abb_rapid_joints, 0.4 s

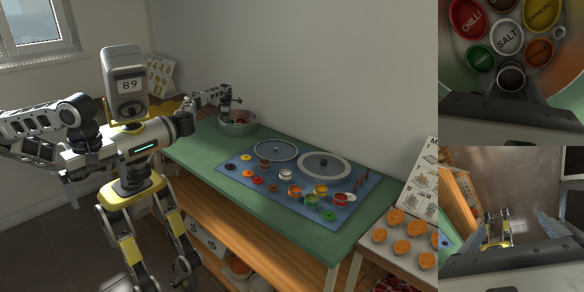R joints -22 140 50 87 -44 104 -145, 386 -254 1202, 0 0 -100, 0 -100 0, 110. L joints 97 140 -91 41 -95 88 -58, -224 711 863, 0 0 -100, 64 -76 0, 61. Torso joints 355. Base. Camera 1017 -412 1641, -66 57 -49, 66 75 -4
T_ROB_R: MoveAbsJ [-22.4,140.2,50.3,86.9,-43.8,104.4,-144.9], vmax, fine, tool0;
T_ROB_R: g_MoveTo 110.0;
T_ROB_L: MoveAbsJ [96.8,139.9,-91.4,41.4,-95.5,88.1,-58.2], vmax, fine, tool0;
T_ROB_L: g_MoveTo 60.8;
Set_torso [355.5];
Set_base [0.0,0.0,0.0];

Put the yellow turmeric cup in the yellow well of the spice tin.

T_ROB_R: MoveAbsJ [-22.4,140.3,50.3,86.8,-43.8,104.5,-145.0], vmax, fine, tool0;
T_ROB_L: MoveAbsJ [91.0,140.0,-85.3,44.4,-94.1,93.2,-55.1], vmax, fine, tool0;
